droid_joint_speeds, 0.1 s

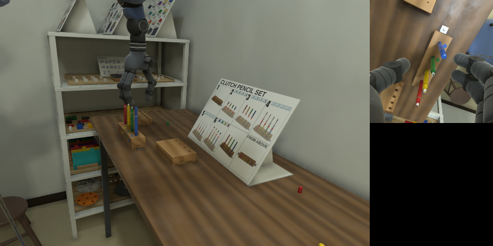R joints 118 23 -112 118 -68 16 -6, 640 -21 191, 1 0 -100, -99 -16 -1, 70, tips 0 -47 177, 15 46 178, -15 46 178. Torso joints 628. Base. Camera 178 -846 412, 62 72 -32, 77 -64 5

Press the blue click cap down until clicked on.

[-0.01, -0.03, -0.01, -0.09, 0.00, 0.01, -0.06, 0.54, 0.000, 0.000, 0.000, 0.000, 0.000, 0.000, 0.000, 0.000, 0.000, 0.000, 0.000, 0.000, 0.00]
